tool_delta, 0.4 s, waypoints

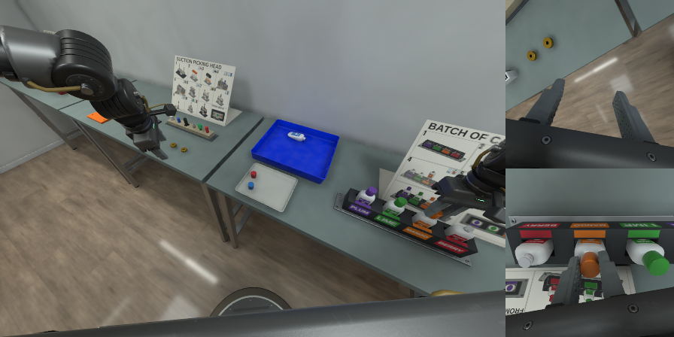R 508 427 222, 1 100 0, -96 0 28, 23. L -297 363 427, -3 94 34, 27 34 -90, 62. Base. Camera 546, 0 74 67, 100 0 0

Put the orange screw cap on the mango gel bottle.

R500500502499500538477 L500500500499500501500 B500500500
